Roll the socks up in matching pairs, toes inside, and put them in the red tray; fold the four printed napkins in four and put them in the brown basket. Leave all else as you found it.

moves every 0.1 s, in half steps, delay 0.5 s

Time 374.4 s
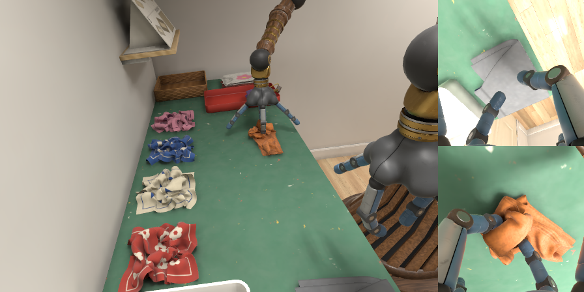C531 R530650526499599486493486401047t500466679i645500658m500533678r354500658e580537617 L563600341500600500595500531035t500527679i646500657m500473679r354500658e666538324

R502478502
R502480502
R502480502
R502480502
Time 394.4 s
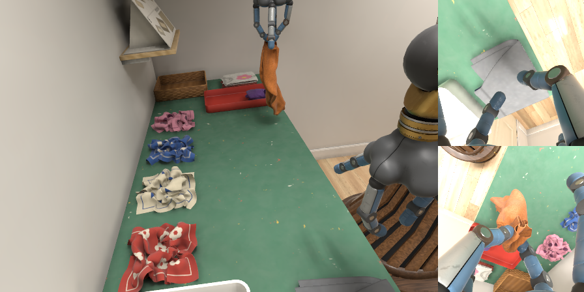C531 R542560532500600500402500520002t500494678i616500677m501516677r384500677e580499629 L563600341500600500595500531035t500527679i646500657m500473679r354500658e666538324

hold
hold
hold
hold
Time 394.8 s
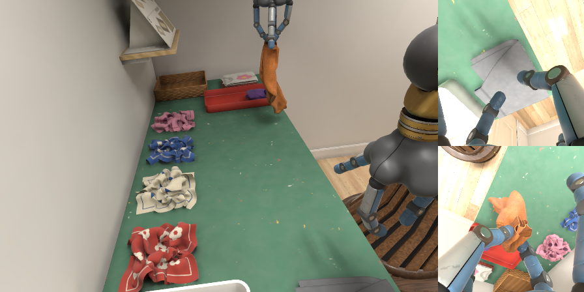C531 R542560532500600500402500520002t500494678i616500677m501516677r384500677e580499629 L563600341500600500595500531035t500527679i646500657m500473679r354500658e666538324

hold
hold
hold
hold
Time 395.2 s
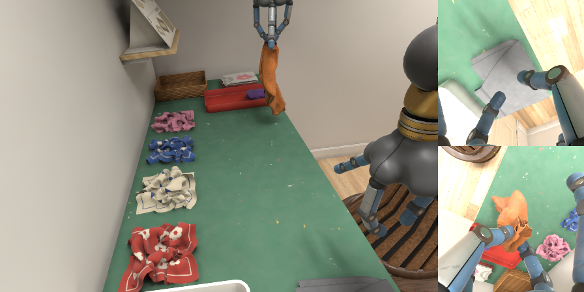C531 R542560532500600500402500520002t500494678i616500677m501516677r384500677e580499629 L563600341500600500595500531035t500527679i646500657m500473679r354500658e666538324

hold
hold
hold
hold
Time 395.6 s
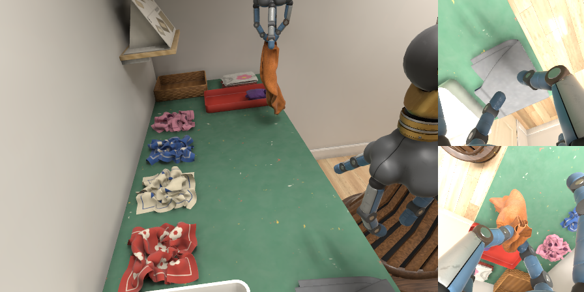C531 R542560532500600500402500520002t500494678i616500677m501516677r384500677e580499629 L563600341500600500595500531035t500527679i646500657m500473679r354500658e666538324

hold
hold
hold
hold
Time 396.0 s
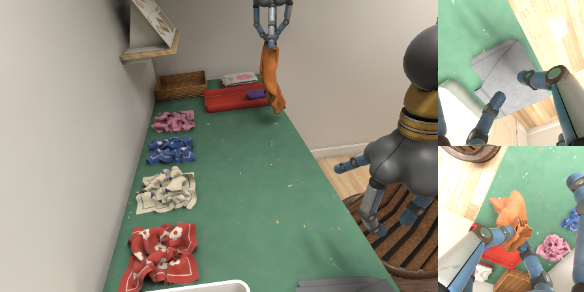C531 R542560532500600500402500520002t500494678i616500677m501516677r384500677e580499629 L563600341500600500595500531035t500527679i646500657m500473679r354500658e666538324

hold
hold
hold
hold
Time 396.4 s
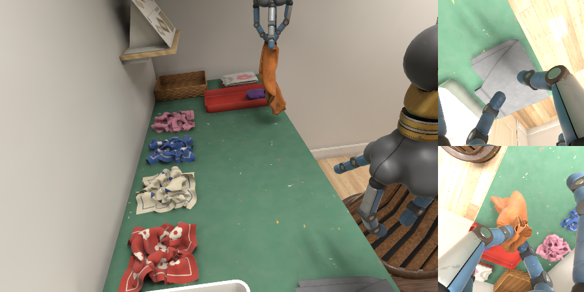C531 R542560532500600500402500520002t500494678i616500677m501516677r384500677e580499629 L563600341500600500595500531035t500527679i646500657m500473679r354500658e666538324

hold
hold
hold
hold
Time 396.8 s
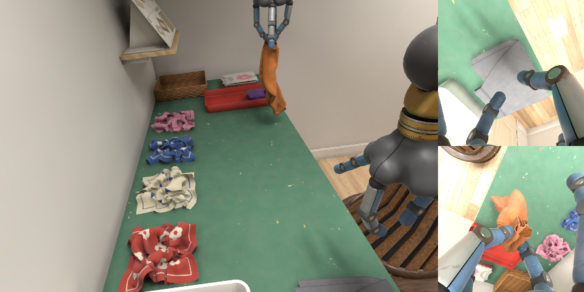C531 R542560532500600500402500520002t500494678i616500677m501516677r384500677e580499629 L563600341500600500595500531035t500527679i646500657m500473679r354500658e666538324

hold
hold
hold
hold
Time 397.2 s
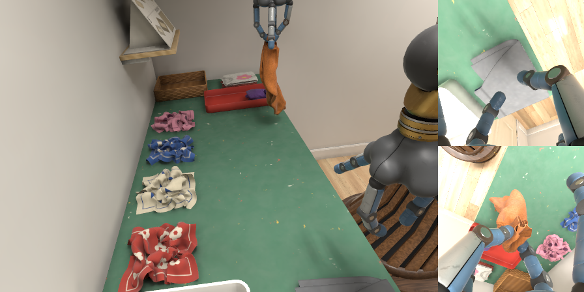C531 R542560532500600500402500520002t500494678i616500677m501516677r384500677e580499629 L563600341500600500595500531035t500527679i646500657m500473679r354500658e666538324

R499502512500512500500
R495504522500524500500
R494504528500528500500
R494506528500526500500
R494506526500526500500
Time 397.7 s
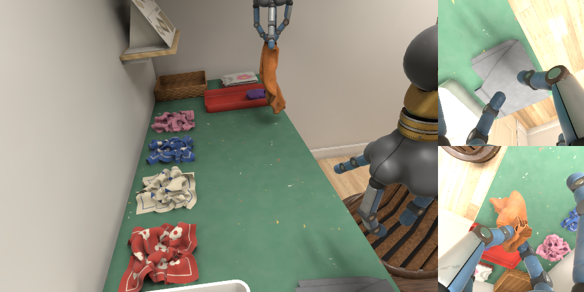C531 R542560532500600500402500520002t500494678i616500677m501516677r384500677e580499629 L563600341500600500595500531035t500527679i646500657m500473679r354500658e666538324

R494504526500528500500
R494504526500528500500
R494506526500526500500e515498513
R494506526500526500500
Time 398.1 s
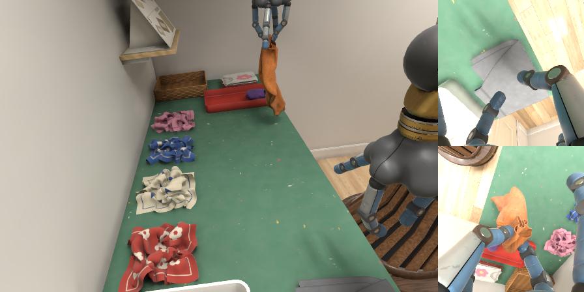C531 R541561536500600500407500536002t500494678i616500677m502516677r384500677e583501632 L563600341500600500595500531035t500527679i646500657m500473679r354500658e666538324

R494504526500526502500
R496504526500526502500
R495504524500528500500
R493504524500528500500
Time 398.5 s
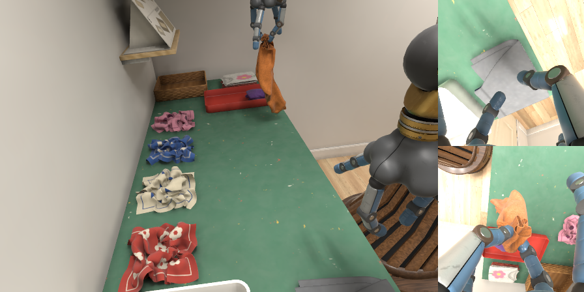C531 R539562542500600500416500555002t500494678i616500677m503516677r384500677e587502635 L563600341500600500595500531035t500527679i646500657m500473679r354500658e666538324

R494506526500526500500
R494506526500526500500
R494504526500526500500
R494504526500526500500e513500509
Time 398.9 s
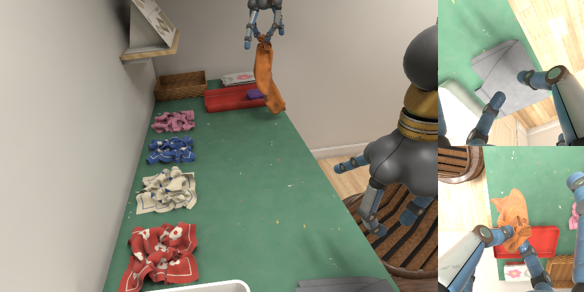C531 R537563547500600500430500571002t500494678i616500677m503516677r384500677e590503637 L563600341500600500595500531035t500527679i646500657m500473679r354500658e666538324

R493504524500528502500
R493504524502528502500
R493506524500526500500
R494506526500526500500
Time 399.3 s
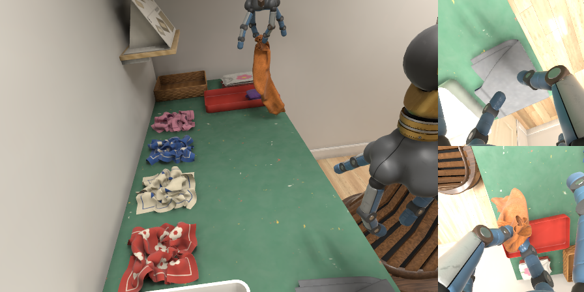C531 R535565553500600500446500584002t500494678i616500677m504516677r384500677e594504639 L563600341500600500595500531035t500527679i646500657m500473679r354500658e666538324

R494504526500528500500
R496504526500528500500
R495504524500526500500e508498506
R493504524500526502500
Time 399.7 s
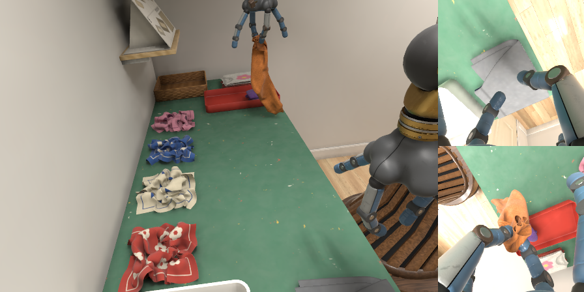C531 R533566558500600500465500594002t500495678i616500677m505516677r384500677e597505641 L563600341500600500595500531035t500527679i646500657m500473679r354500658e666538324

R494504526500526502500
R494504526500526500500
R493504524500528500500
R493506524500528500500
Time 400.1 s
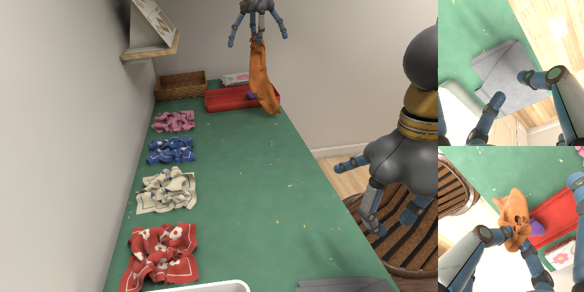C531 R532567564500600500485500599001t500495678i616500677m505515677r384500677e599506643 L563600341500600500595500531035t500527679i646500657m500473679r354500658e666538324

R495506524500524500500
R499506514500514500500
R500508506
R502510502
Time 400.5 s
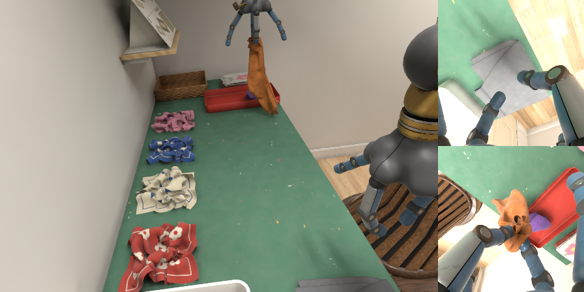C531 R530569569500600500506500600001t500495678i616500677m506515677r384500677e602508644 L563600341500600500595500531035t500527679i646500657m500473679r354500658e666538324

R502510500
hold
hold
hold
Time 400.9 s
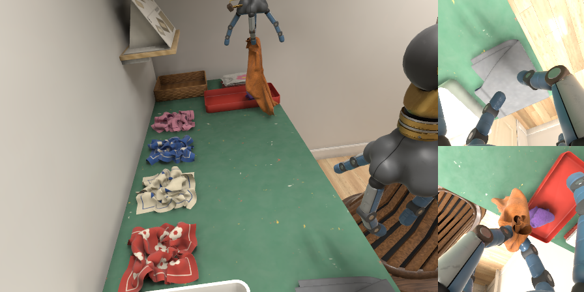C531 R528570573500600499520500598001t500495678i616500677m506515677r384500677e604510645 L563600341500600500595500531035t500527679i646500657m500473679r354500658e666538324

hold
hold
hold
hold
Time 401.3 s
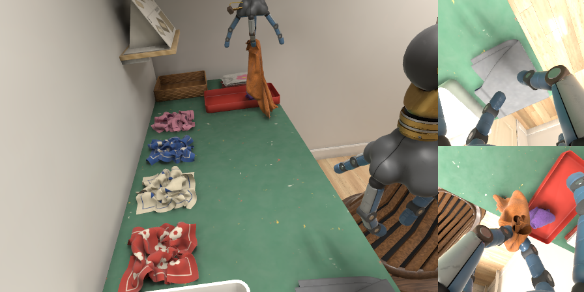C531 R528572573500600500520500598001t500495678i616500677m506515677r384500677e604510644 L563600341500600500595500531035t500527679i646500657m500473679r354500658e666538324

hold
hold
hold
hold
